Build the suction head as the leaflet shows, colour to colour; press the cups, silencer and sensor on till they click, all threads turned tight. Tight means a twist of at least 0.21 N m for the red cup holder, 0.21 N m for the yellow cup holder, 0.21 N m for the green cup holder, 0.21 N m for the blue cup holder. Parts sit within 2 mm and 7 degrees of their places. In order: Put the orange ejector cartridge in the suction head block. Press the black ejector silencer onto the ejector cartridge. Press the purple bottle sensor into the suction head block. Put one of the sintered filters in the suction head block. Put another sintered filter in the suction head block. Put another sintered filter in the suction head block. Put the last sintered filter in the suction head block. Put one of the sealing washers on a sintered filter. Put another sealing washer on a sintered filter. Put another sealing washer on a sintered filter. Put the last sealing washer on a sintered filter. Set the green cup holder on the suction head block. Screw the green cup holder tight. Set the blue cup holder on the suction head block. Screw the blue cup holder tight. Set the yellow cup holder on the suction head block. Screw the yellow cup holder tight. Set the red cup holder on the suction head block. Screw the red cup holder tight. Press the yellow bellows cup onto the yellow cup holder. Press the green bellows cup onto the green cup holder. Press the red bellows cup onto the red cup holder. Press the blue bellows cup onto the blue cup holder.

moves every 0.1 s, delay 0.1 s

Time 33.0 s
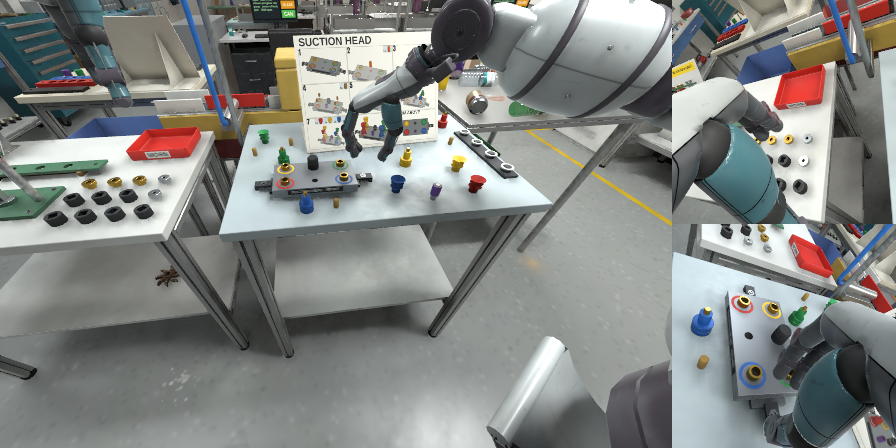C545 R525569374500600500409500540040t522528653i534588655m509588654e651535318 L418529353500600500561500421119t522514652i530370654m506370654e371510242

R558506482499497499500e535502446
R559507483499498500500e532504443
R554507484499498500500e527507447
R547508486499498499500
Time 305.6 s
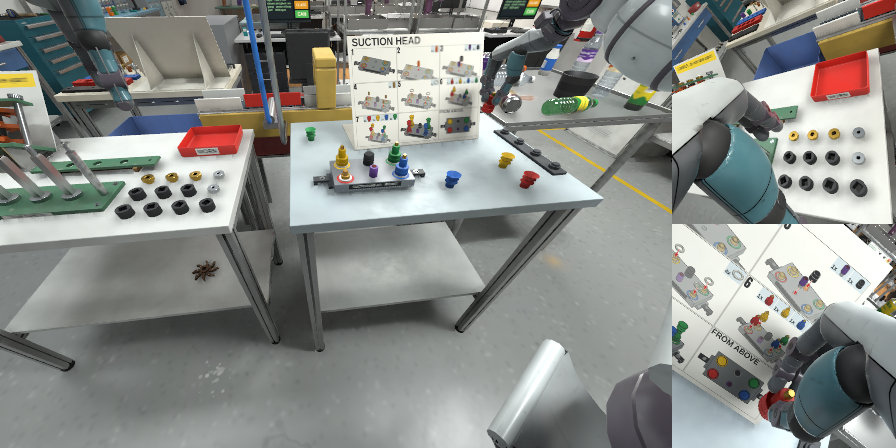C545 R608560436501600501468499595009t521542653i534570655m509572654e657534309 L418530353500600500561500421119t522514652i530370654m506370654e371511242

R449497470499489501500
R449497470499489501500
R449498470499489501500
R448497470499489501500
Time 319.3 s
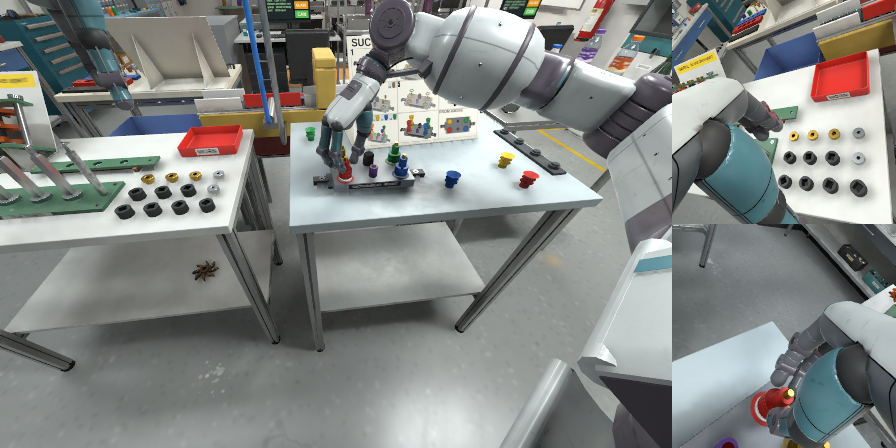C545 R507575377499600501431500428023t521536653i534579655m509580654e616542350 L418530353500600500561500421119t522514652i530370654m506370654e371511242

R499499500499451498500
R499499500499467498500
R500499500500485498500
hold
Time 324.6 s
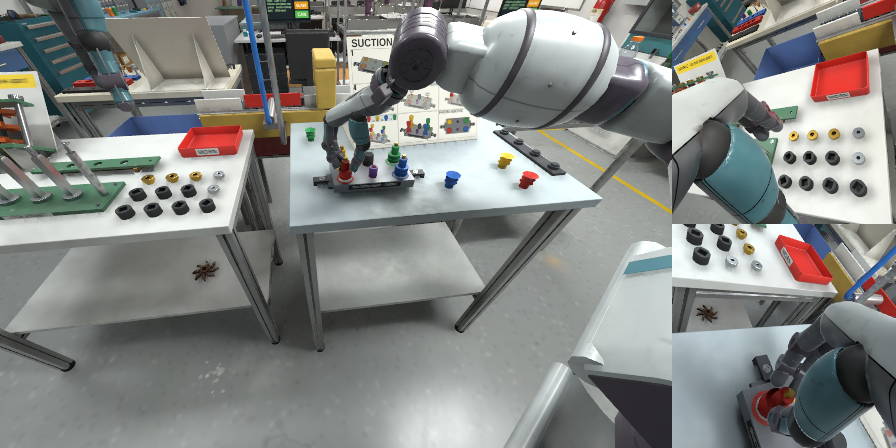C545 R507575376502600501413501549021t521537653i534579654m509578654e638537333 L418530353500600500561500421119t522514652i530370654m506370654e370511242

R500500502499457501500
R500500501499456501500e484503515
R499500501498455500500
R499500501499451499500
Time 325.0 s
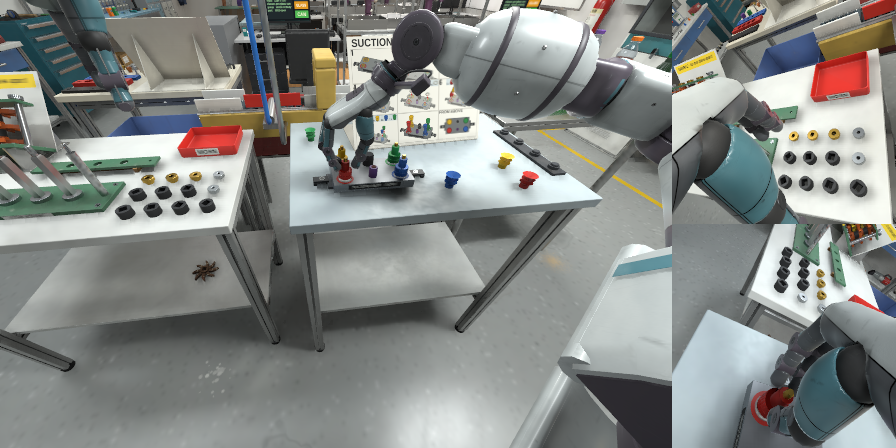C545 R507576376500600501400500492021t521537653i534579654m509579654e632539338 L418530353500600500561500421119t522514652i530370654m506370654e370511242

R499501501499446499500e458509532
R498501501499444499500
R498499501498443499500
R498500500499446498500e448506530
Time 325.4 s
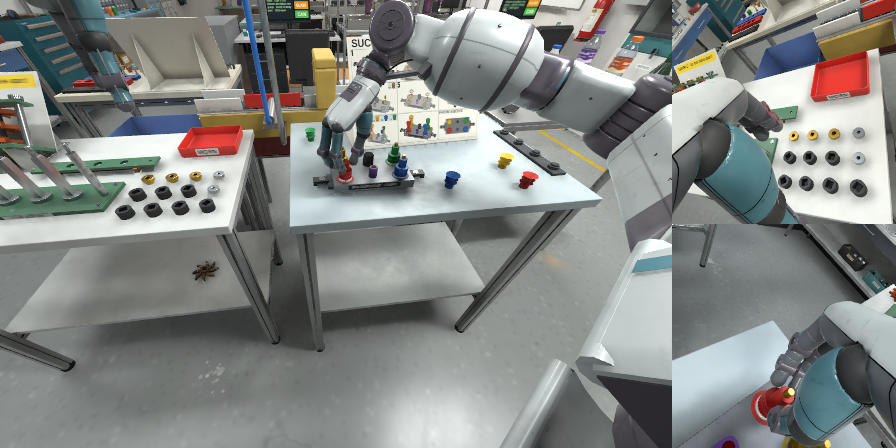C545 R507575377499600501431500428021t521537653i534579654m509579654e616543350 L418530353500600500561500421119t522514652i530370654m506370654e370511242

R498500500499451498500
R499499500500467498500
hold
R501500500500497498500
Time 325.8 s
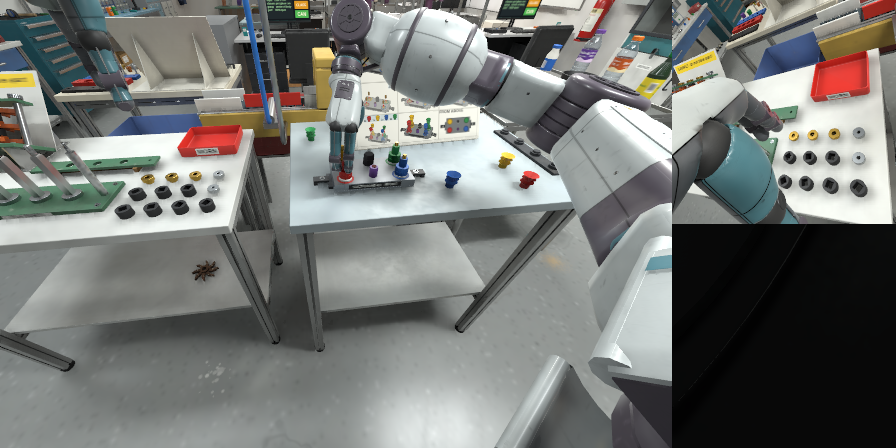C545 R506575377499600500480500402021t521537653i534579654m509579654e604543356 L418530353500600500561500421119t522514652i530370654m506370654e371511242

hold
hold
Rt500503500i500498500m500497500
Rt500505500i500495500m500495500
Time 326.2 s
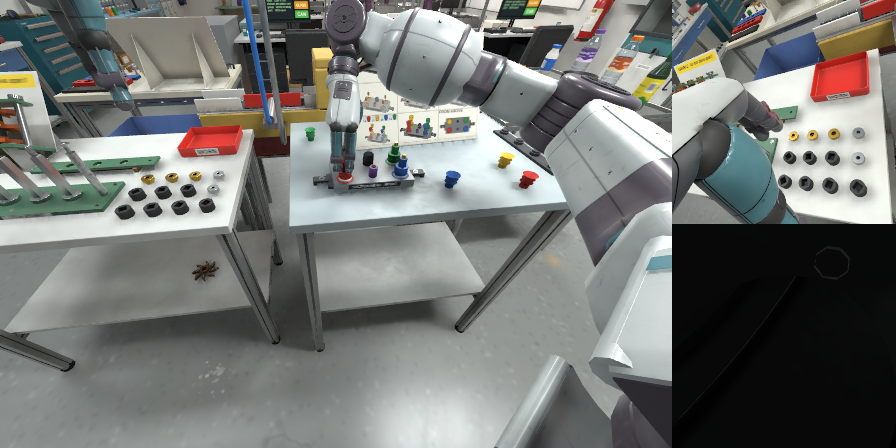C545 R506575377500600500481500402021t521537653i534579654m509579654e603544357 L418530353500600500561500421119t522514652i530370654m506370654e370511242

Rm500495500
Rt500504500i500495500m500495500
Rt501502499i500499499m500499499
Rt502514496i499494498m499494497
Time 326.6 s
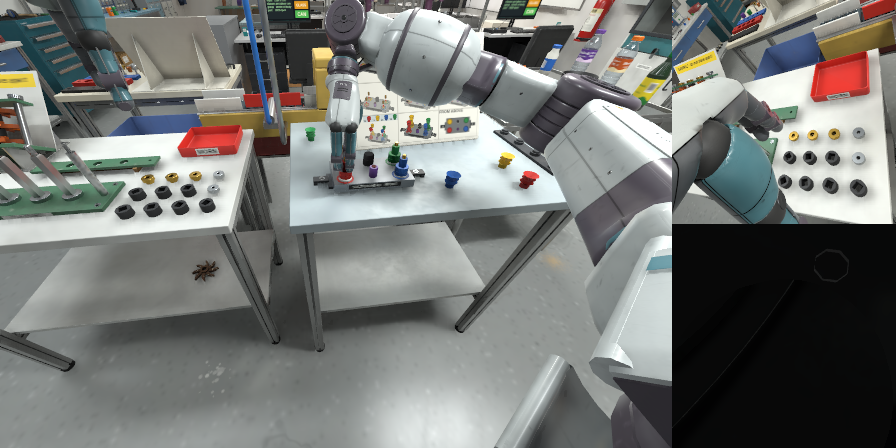C545 R506575377500600500481500402012t521541653i534574655m509573655e603544357 L418530353500600500561500421119t522514652i530370654m506370654e370511242

Rt503525491i498489496m499490495
Rt504529489i497487495m499488494
R500499499500506500500t503527489m499490495
R500500499500523500500t503526490i498487495m499489495
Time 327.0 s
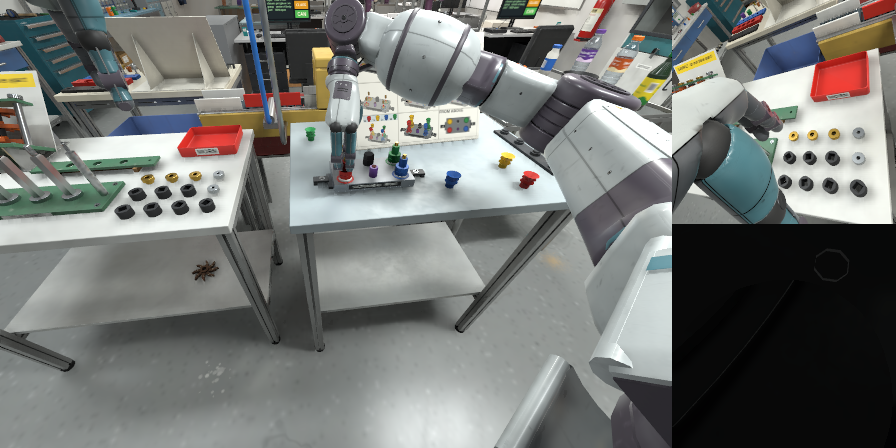C545 R506575377500600500479500402008t521544652i533573654m509571653e603544356 L418530353500600500561500421119t522514652i530370654m506370654e371511242

R500500498500541500500m499490496
R501500498501553500500t503525491i498487496e549491474
R501500498501557501500t503524491i497489496m500492497
R501500498501558502500t504523492
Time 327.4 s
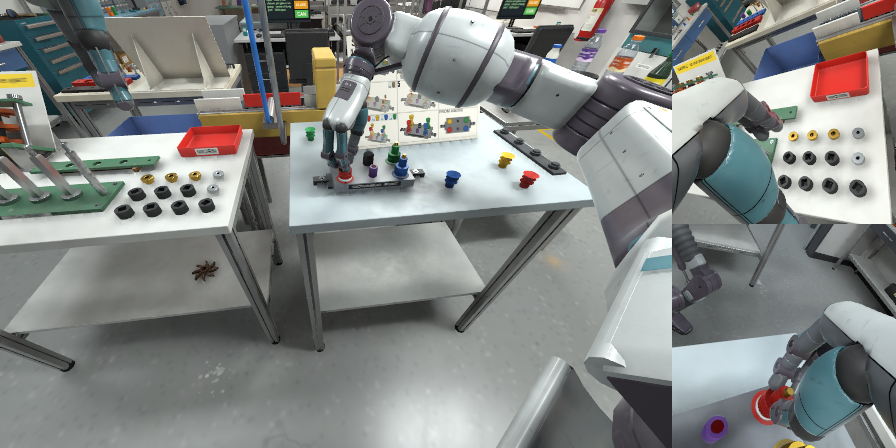C545 R506575377502600501424502435007t520544653i534572654m508570653e619541348 L418529353500600500561500421119t522514652i530370654m506370654e370511242

R501500498500556502500t504520493i498491497m500493497
R500500498500552502500t504519493m500494497
R500500498500548502500
R499500498501545502500t503518494i498491497m500494498
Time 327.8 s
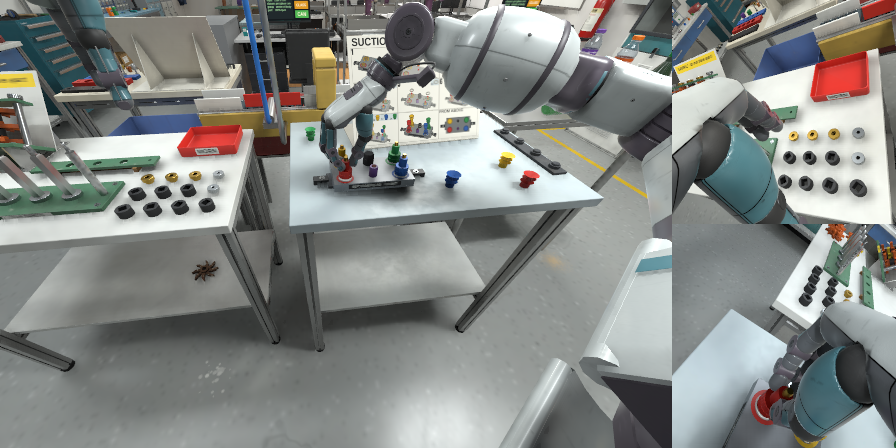C545 R507575377501600500400501501007t520544653i534572654m509571653e634538336 L418529353500600500561500421119t522514652i530370654m506370654e370511242

R499500498501544501500
R499500498501543501500
R499500498501543501500
R498500499501544501500
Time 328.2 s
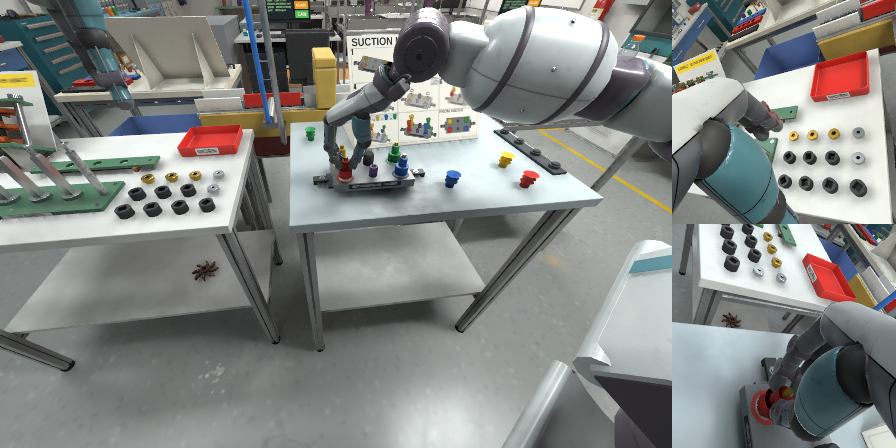C545 R507575376501600500418501557007t520544653i534572654m509571654e638537333 L418529353500600500561500421119t522514652i530370654m506370654e370511242

R498500499500545501500e486501514
R498500499500547500500
R498500499501550500500
R498501499501550499500t504517494i498492497m499495497e454507535
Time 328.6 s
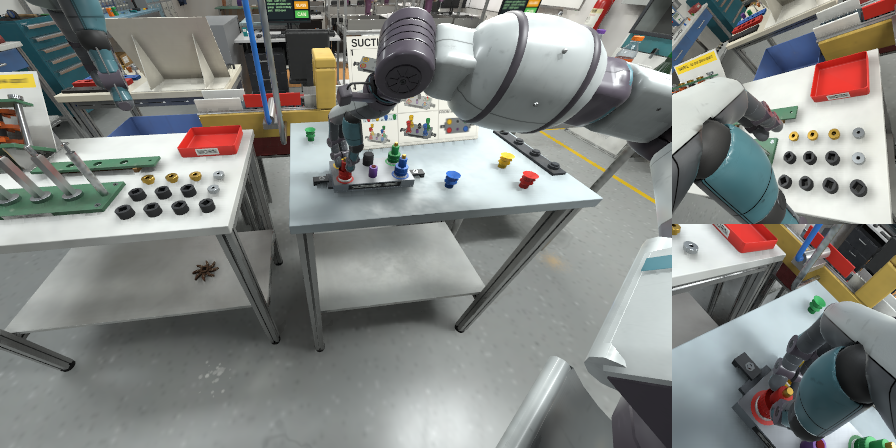C545 R507576376500600499469500595008t520544653i534572654m509571654e630539340 L418530353500600500561500421119t522514652i530370654m506370654e370511242

R498500500501548499500
R498500500500534499500t504516495
Rt504518494i498491497m500494498
Rt505520493i498490496m500493497
